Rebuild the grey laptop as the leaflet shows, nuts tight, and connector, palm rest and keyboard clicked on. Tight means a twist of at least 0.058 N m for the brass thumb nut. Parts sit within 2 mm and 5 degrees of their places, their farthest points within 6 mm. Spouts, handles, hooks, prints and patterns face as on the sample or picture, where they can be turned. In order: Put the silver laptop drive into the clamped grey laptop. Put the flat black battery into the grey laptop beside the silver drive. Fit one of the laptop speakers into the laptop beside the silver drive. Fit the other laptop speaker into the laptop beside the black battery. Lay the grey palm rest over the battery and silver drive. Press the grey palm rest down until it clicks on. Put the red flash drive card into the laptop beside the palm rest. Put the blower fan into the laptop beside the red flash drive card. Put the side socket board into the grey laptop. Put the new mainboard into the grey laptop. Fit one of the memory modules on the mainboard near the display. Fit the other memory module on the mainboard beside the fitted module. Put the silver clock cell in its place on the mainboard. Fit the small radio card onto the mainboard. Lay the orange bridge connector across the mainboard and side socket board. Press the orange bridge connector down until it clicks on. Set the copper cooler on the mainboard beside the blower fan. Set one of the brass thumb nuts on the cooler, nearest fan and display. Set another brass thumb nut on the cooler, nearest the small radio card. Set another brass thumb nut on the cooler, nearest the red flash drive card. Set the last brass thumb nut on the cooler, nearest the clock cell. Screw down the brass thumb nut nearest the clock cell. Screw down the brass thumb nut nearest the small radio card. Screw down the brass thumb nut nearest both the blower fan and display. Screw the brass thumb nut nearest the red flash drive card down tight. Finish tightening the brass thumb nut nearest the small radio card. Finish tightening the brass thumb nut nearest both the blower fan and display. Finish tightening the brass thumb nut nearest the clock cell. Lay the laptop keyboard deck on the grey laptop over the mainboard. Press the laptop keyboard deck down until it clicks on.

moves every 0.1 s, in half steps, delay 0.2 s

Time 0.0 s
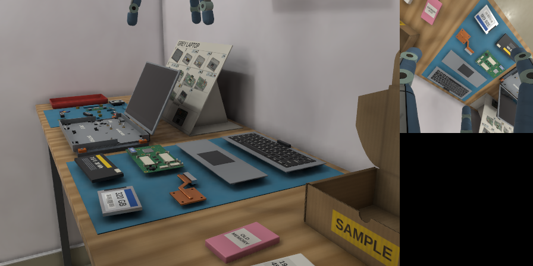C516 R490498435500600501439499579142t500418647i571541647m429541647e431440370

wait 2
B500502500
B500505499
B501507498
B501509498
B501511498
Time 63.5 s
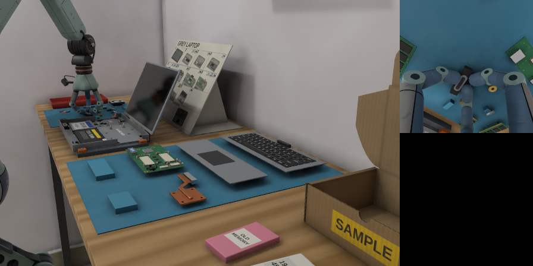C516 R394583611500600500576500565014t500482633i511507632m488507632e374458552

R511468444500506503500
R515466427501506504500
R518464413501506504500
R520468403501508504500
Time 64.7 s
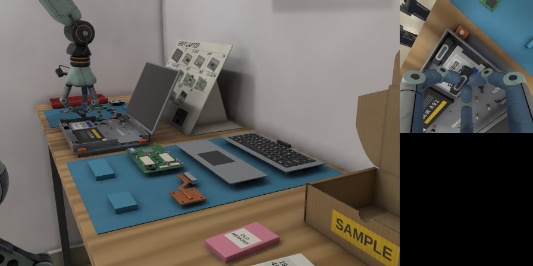C516 R405570557491599506584504554014t500482633i511507632m488507632e364441516

R522504393501508504500
R522504393500508506500
R523508395498508504500
R523510400500508503500
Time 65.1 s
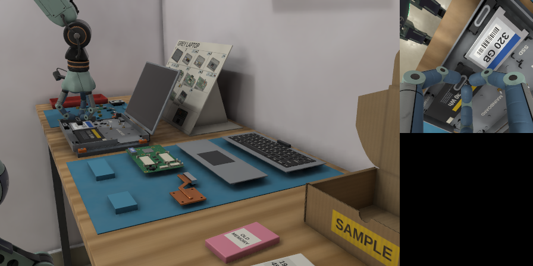C516 R410570533489599509587506548014t500482633i511507632m488507632e364441512

R518512419500506503500
R514512438500504503500
R509512462
R505510482
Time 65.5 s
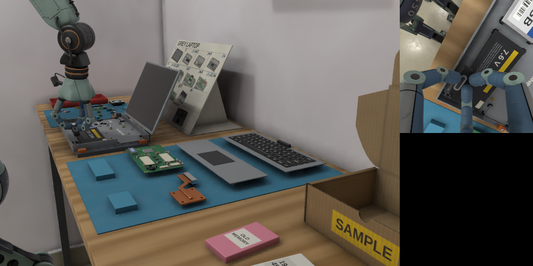C516 R413572513486598511590507544014t500482633i511507632m488507632e369442510

hold
hold
R500500500
hold
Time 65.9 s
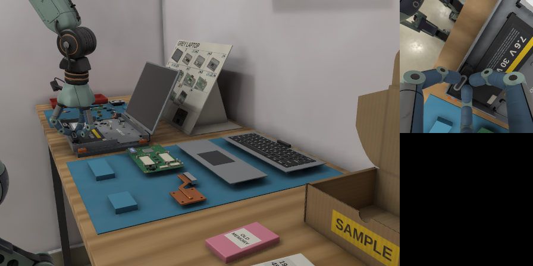C516 R414574509486598511590508543014t500482633i511507632m488507632e371442510

hold
R501502499
R503504497
R504508499499502499500
R504510499
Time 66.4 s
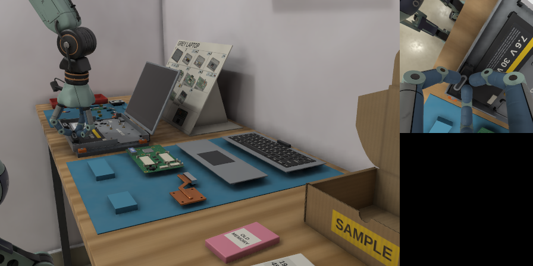C516 R415574509486598511590508543014t500482633i511507632m488507632e371443510

R501508499497500500500
R500506500
R500504500
hold
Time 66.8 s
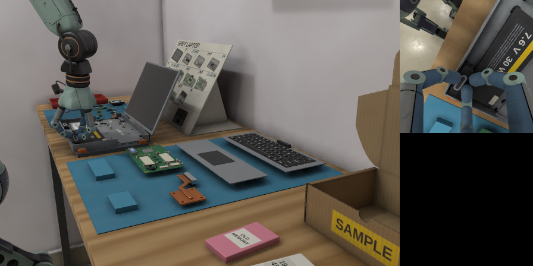C516 R415576509487599509590508543014t500482633i511507632m488507632e373443510

hold
hold
R500500500501500499500
R500502500
R499504499
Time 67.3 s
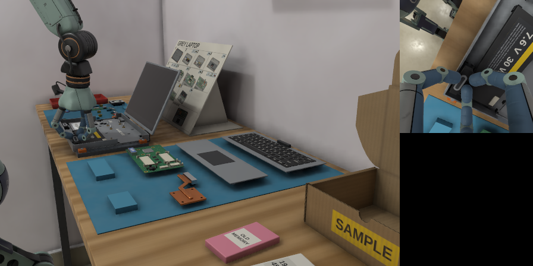C516 R415576509487599510590508543014t500482633i511507632m488507632e373443510

R500504500
R500504500
hold
Rt500501500i500499500m500499500
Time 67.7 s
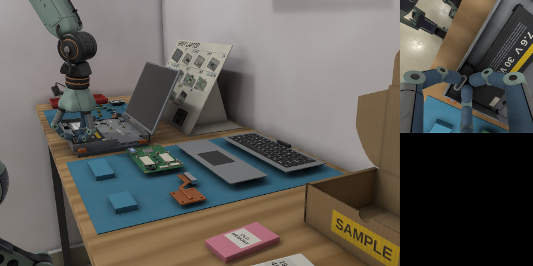C516 R415577509487599510590507543014t500482633i511507632m488507632e374443510

Rt500499500i501501500m499501500
Rt500496500i503502500m497502500
Rt500494500i505503500m495503500
Rt500497499i507503500m494503500
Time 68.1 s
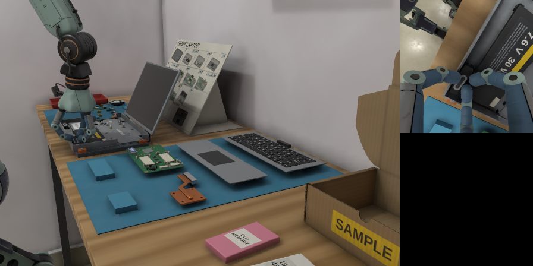C516 R415577509487599510590507543016t500481633i512508632m488508632e374443510

hold
hold
Rt500501500
R500494500
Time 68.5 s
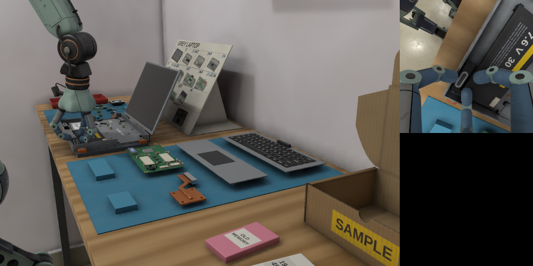C516 R415577509487599510590507543027t500477632i518511632m482511632e374443510

R500488500
R500482500
R500482500
R500488500
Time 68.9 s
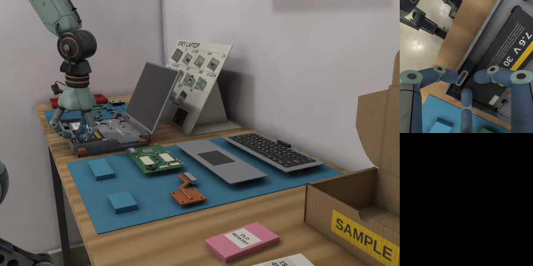C516 R415575509487599510590507543027t500478632i518511632m482511632e371443510

hold
hold
R500500500
hold
R500496500499500499500
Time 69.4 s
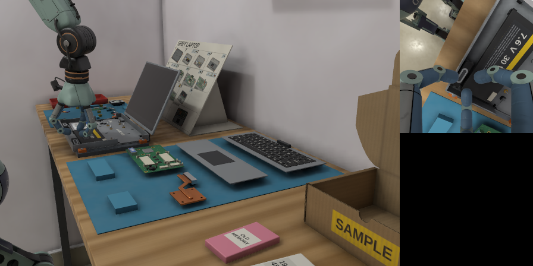C516 R415573509487599510590507543027t500478632i518511632m482511632e370442510

R500492500496500496500
R499492501493500490500
R497492503489500485500
R497494500488500487500
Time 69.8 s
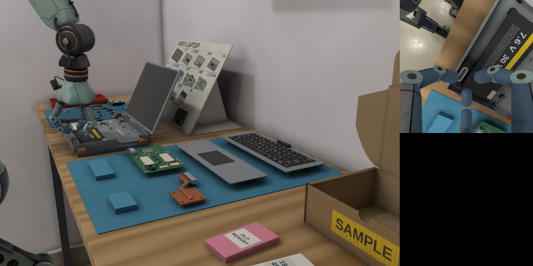C516 R415572509491599507590505542027t500478632i518511632m482511632e367441510

R499496501489500488500
R500498500495500491500
hold
hold
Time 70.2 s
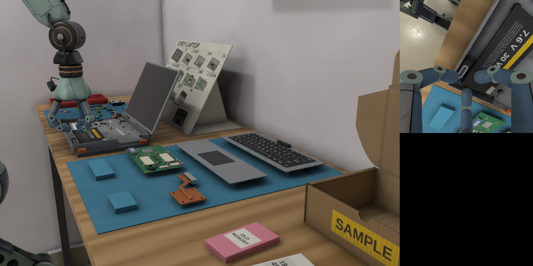C516 R415571509500600500591500542027t500478632i518511632m482511632e361440511

hold
Rt500498502i503501502m497501502
Rt500485511i513507511m486507511
Rt500464516i532518516m468518516
Rt500450512i544526512m456526512
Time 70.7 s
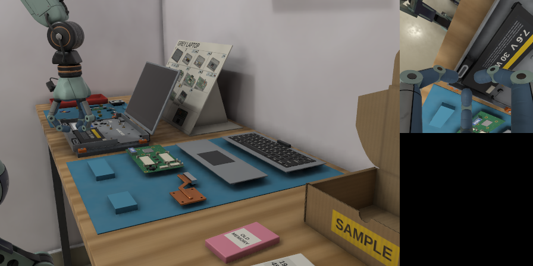C516 R415571509500600500591500542030t500477634i520512634m480512634e361440511

Rt500461503i539523503m462522503
Rt500475497
hold
hold
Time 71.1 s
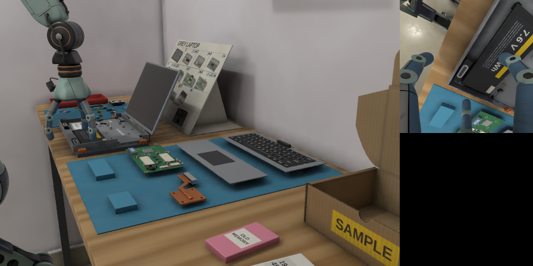C516 R415571509500600500591500542135t500426648i566538648m435538648e361440511

hold
Rt500512501i490494500m510494500
Rt500514500
R500502500499500501500i491495499m509495499
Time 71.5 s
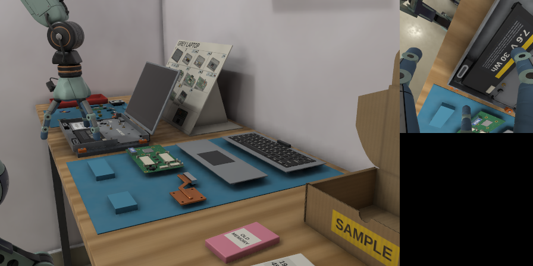C516 R415571509500600500591500542142t500419646i570541647m430540647e361440511

R497502500t500506499i492495499m509495499
Rt500504500i491495500m509495500
R497500500499500501500t500505500i490494500m510494500
Rt500506500i490494500m511494500
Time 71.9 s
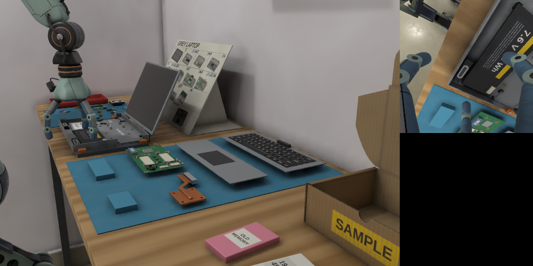C516 R415571509500600500591501542115t500434646i557533647m444532647e361440511

R500502500500500503500t500507500i490494500m510494500
R497502500t500508500i490494500m510494500
R497502500t500508500i490494500m510494500
Rt500509500i490494500m510494500
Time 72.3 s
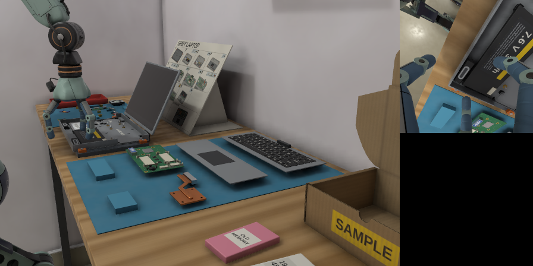C516 R414571509498600499591502542091t500441647i545526647m456525647e362440511

R499502501499500501500t500509500i490494500m510494500
Rt500510500i489494500m511494500
R497500500t500512500i489494500m511494500
R497500500500500503500t500512500i489494500m510494500
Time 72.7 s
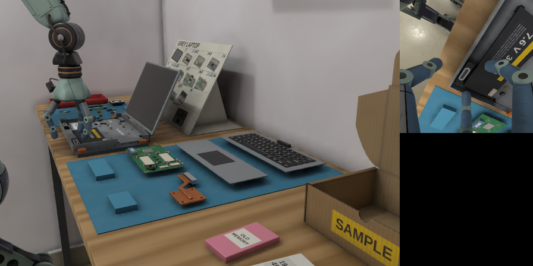C516 R414572509497600498591503542065t500453647i533519647m468518647e362440511

R497502500t500512500i495497500m505497500
Rt500512500i495497500m504498500
R497502500499500501500t500506500i498499499
Rt500503499i492495498m507496498
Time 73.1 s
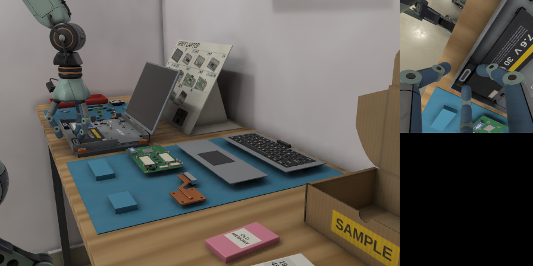C516 R413572509496600498591504542040t500468647i522513647m478512647e362440511

Rt500505500i499499500m501500500
R497500500t500505499i495497498m505497498
R497502500500500503500t500503501i502501501m498501501
R497502500
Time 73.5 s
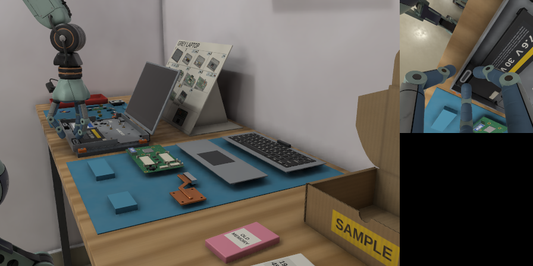C516 R413572509496600498591505542028t500475646i518510646m482510646e362440511

R499502499499500501500i503502501
Rm498501500
R499500501
R499502501499500501500t500501499
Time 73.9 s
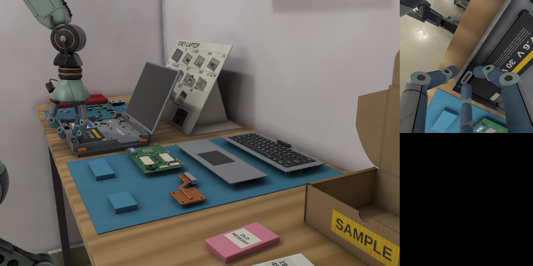C516 R412573508494600497590507542029t500476647i519511647m481511647e363440511

R497502500
R497502500500500503500
hold
hold
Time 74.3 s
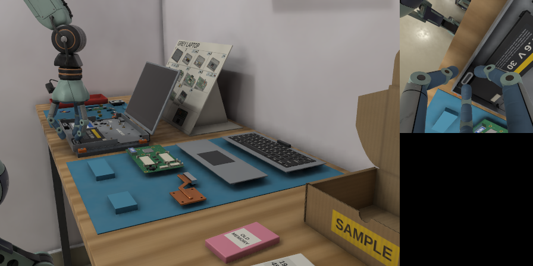C516 R412573509493600496590508542030t500477646i520512647m480512646e364440511

R497502500499500501500
hold
R497502500
R497500500500500503500
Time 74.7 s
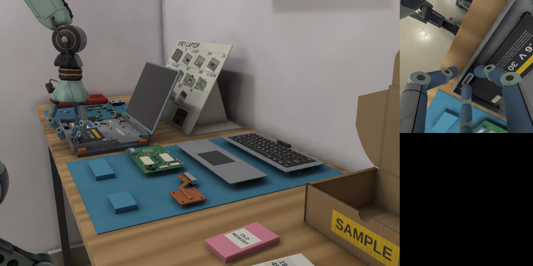C516 R411573509492600496590509542030t500477646i520512647m480512646e364441511

R497500500
hold
hold
hold
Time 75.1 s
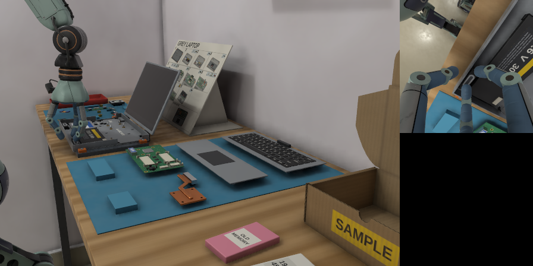C516 R411573509491599496590510542030t500477646i520512647m480512646e365441511

R500502500
R500506500
R500510500
R500510500
R500500500
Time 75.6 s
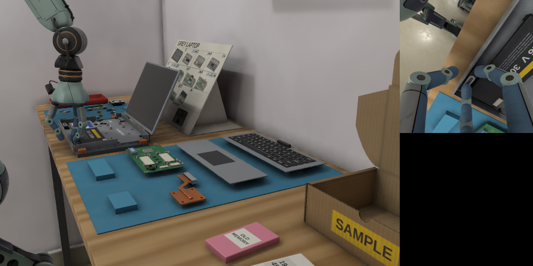C516 R411574509491599496590510542029t500477646i520511646m480511646e366441511

hold
R500500500
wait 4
R499500501
R497502500m500500501
R499502499
R500502497
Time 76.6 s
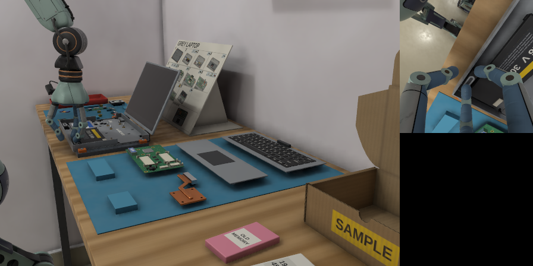C516 R411574509491599496590510542030t500477646i520512646m480512646e365441511

R500502497
R502500496500502500500
hold
R503502497
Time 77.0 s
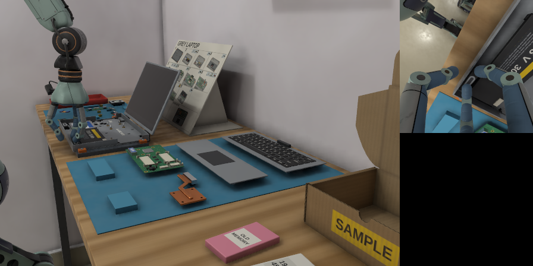C516 R411574508491600496590510542030t500477646i520512647m481512647e365441511

R503502497
Rm500500499
R500502497
hold
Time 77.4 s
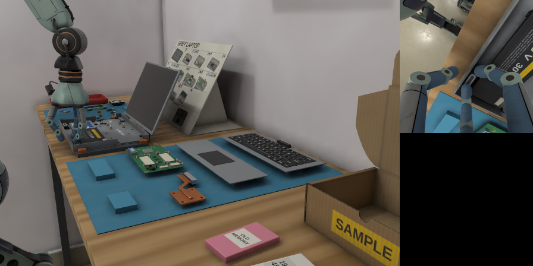C516 R411574508491600496591510541030t500477646i520512647m480512647e366441511

R501502501
R501502504
R498502504
R496502501
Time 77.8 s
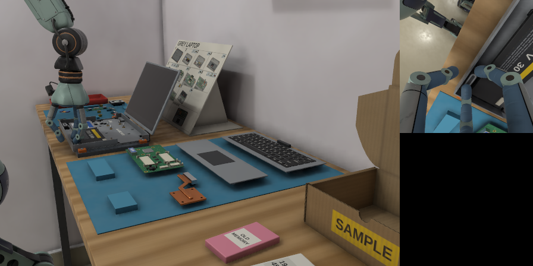C516 R411575508491600496591510541030t500477646i520512646m480511646e366441511

R496502498
R497500497m500500501
hold
R501502499
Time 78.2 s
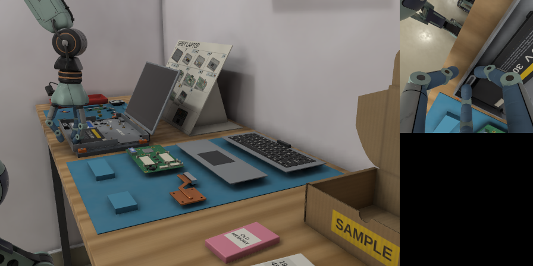C516 R411575508491600496591510541029t500477646i519512646m480511646e366441511

hold
R501502501
Rm498501500
R500502500
hold
R500498500
R500494500i501500501m499501501
R506488503
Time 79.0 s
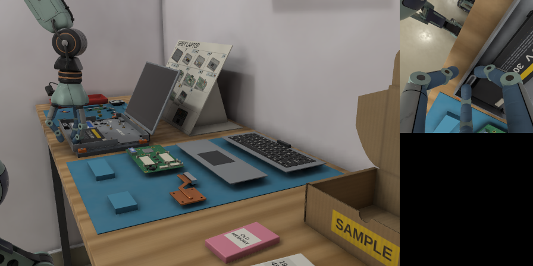C516 R411575508491600496591510541029t500477646i520511646m480511646e366441511

R510484505
R510488505m501500500
R508494503
R507498502i499500499
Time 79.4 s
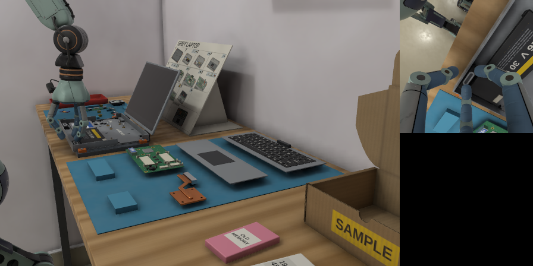C516 R412572508491600496590510541031t500477646i521512647m479512647e364441511

R503500500
hold
hold
R500498500
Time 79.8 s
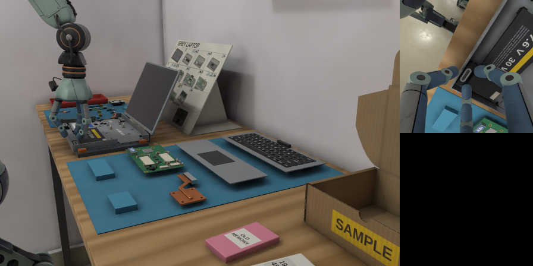C516 R413572509491600496590510541030t500477646i520511646m480512647e365441511

R500496500502500496500
R500494500503500492500
R497494500505500490500
R497496500505500490500
R499498499503500492500
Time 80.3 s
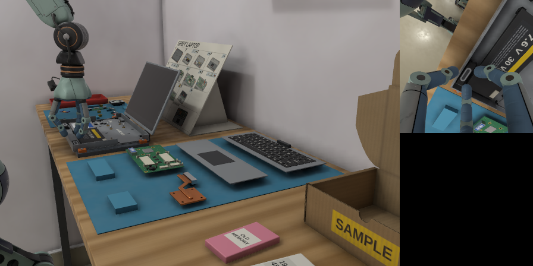C516 R413571509495600497591506542030t500477646i520511646m480512647e361440511

R500498500
R500498500501500499500
R500500500
hold
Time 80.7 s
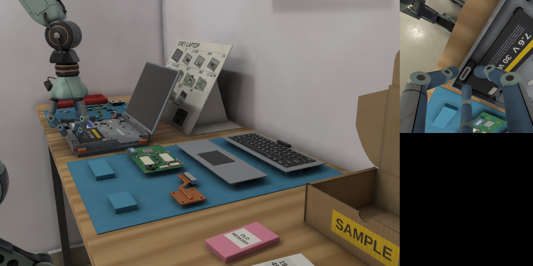C516 R413570509500600500591501541030t500477646i520511646m480512647e359439511

Rt500499501i501500501
Rt500491503i508504503m493504502
Rt500472506i523513505m477513505
Rt500460504i540523503m462522503
Rt500456498i541524497m461522498
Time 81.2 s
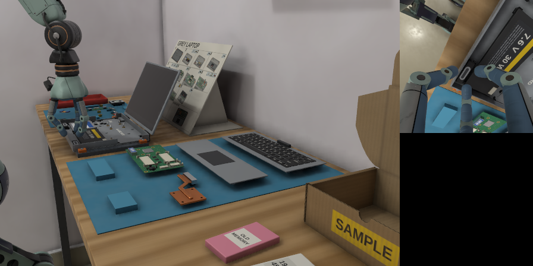C516 R413570509500600500591500541040t500472649i524514648m476514648e359439511

Rt500469495i530517495m471516495
Rt500482495i515509495m483509495
Rt500492497
Rt500495499
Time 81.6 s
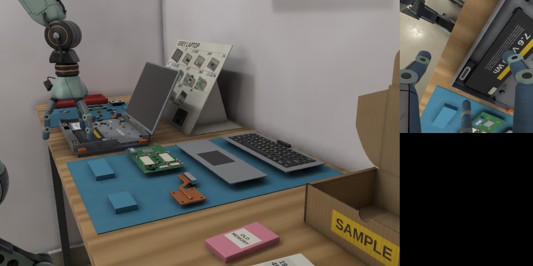C516 R413570509500600500591500541138t500423649i568539648m434538649e359439511

Rt500497499
R503500500t500499500
R513500496500494500500t500502500
R526500490500488500500t500508500i494496500m506497500
